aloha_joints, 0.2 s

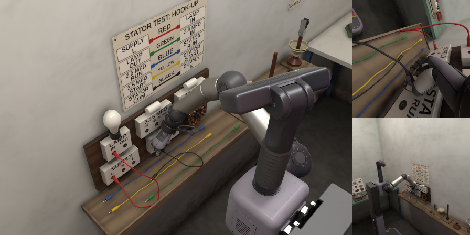R joints 121 9 10 85 31 -31 -127, 547 -87 94, 25 -16 -96, -5 98 -18, 2, tips 15 29 90, 18 47 92, 6 38 53, -8 37 47. Torso joints 821. Base. Camera -167 515 1181, 52 -50 -70, -70 -71 -1
[2.118, 0.149, 0.178, 1.491, 0.533, -0.538, -2.220, 0.02, 0.015, 0.029, 0.090, 0.018, 0.047, 0.092, 0.006, 0.038, 0.053, -0.008, 0.037, 0.047, 0.821, 0.000, 0.000, 0.000]

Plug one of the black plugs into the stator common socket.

[2.117, 0.147, 0.178, 1.487, 0.533, -0.540, -2.218, 0.00, 0.016, 0.042, 0.083, 0.018, 0.035, 0.083, 0.006, 0.038, 0.052, -0.008, 0.037, 0.047, 0.821, 0.000, 0.000, 0.000]
